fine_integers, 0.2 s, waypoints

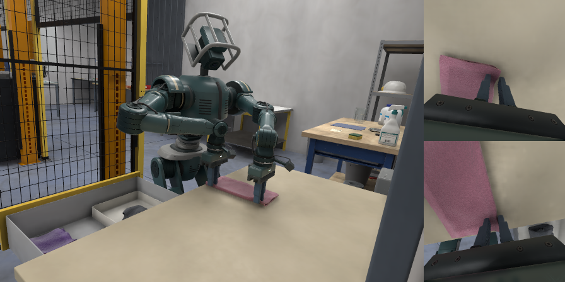R 334 -171 180, 0 0 -100, 21 -98 0, 18. L 524 -130 181, 0 1 -100, 21 -98 -1, 18. Base. Camera 1024 -820 568, -72 65 -24, 66 75 8
33393,-17078,17962,-31224,-3290,-7,1794,52380,-12986,18084,-31162,-3295,-58,1790,0,0,0

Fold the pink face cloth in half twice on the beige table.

33393,-17117,17966,-31237,-3278,15,1795,52391,-13015,18088,-31190,-3297,-55,1791,23,-9,-3
